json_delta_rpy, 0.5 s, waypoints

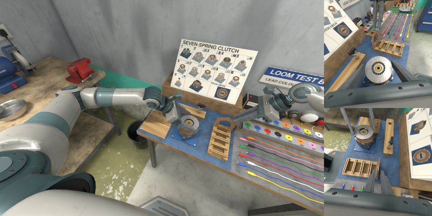R 633 -193 119, 4 50 -86, 100 -9 0, 18. L 549 30 103, 30 -64 -71, -90 -43 0, 100. Base. Camera 130 27 633, 63 24 -74, 35 -94 0

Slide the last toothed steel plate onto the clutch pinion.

{"right": {"position": {"x": 0.2, "y": 0.0, "z": -0.2}}, "left": {"position": {"x": -0.9, "y": 0.6, "z": -14.3}, "grip": 0.72}, "base": {"forward": -0.2, "left": 0.0, "turn_left": 0.0}}
